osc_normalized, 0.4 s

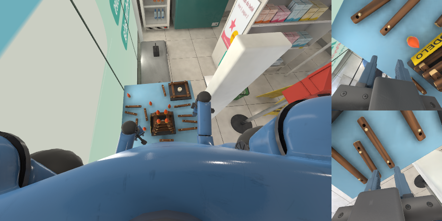R 401 -266 81, 0 0 -100, 90 -44 0, 33. L 266 162 84, 0 0 -100, 50 -86 0, 42. Base. Camera 91 -6 860, 41 -5 -91, -11 -99 0

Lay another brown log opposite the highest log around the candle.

[-0.484, 0.285, -0.146, 0.005, -0.006, 0.581, 0.30, 0.000, 0.000, 0.000, 0.000, 0.000, 0.000, 0.11, 0.000, 0.000, 0.000]
